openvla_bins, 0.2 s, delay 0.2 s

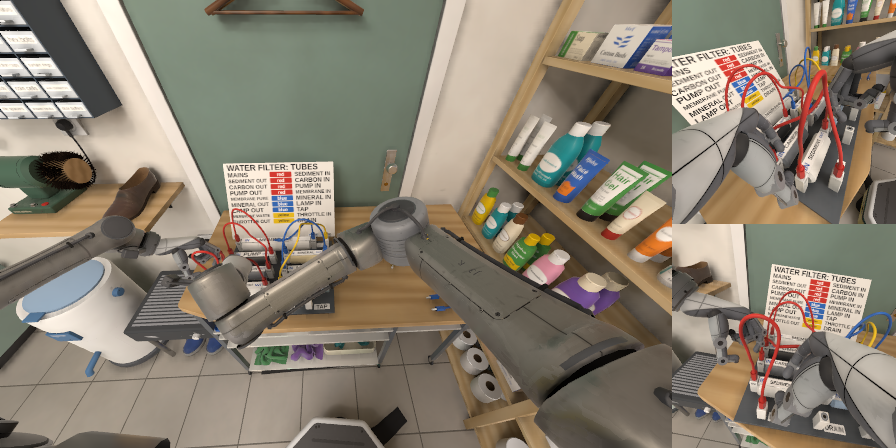R -292 162 595, -44 63 64, 13 -67 73, 11, tips 17 32 122, 18 71 124, 7 47 80, -11 43 71. L -382 138 669, 36 83 43, -61 56 -57, 19, tips 16 -26 122, 18 -75 124, 6 -47 82, -11 -44 72. Base. Head 3 43. Camera 1535, 0 -73 -69

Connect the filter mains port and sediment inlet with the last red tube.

166 105 137 125 136 126 26 128 128 128 128 128 128 128 128 128 128 128 128 134 99 105 128 128 128 50 128 128 128 128 128 128 128 128 128 128 128 128 128 128 128 128 128
